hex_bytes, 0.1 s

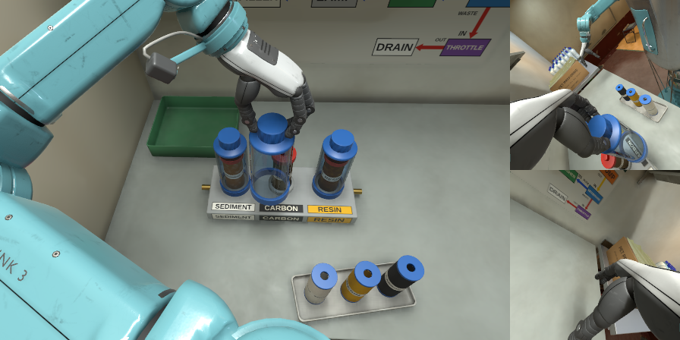R 513 413 138, 0 100 0, 53 0 85, 96, tips 15 -12 123, 21 106 124, 4 106 125. L 17 325 308, 0 100 1, -99 0 11, 35, tips 16 -22 124, 22 -73 125, 4 -72 125. Base. Camera 671, -2 82 58, 100 2 0

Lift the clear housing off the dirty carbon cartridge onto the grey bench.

8008008008008008000008008008008008008008008008008A58188F080B7FF8DBC9A800800800800800800800800800800800800
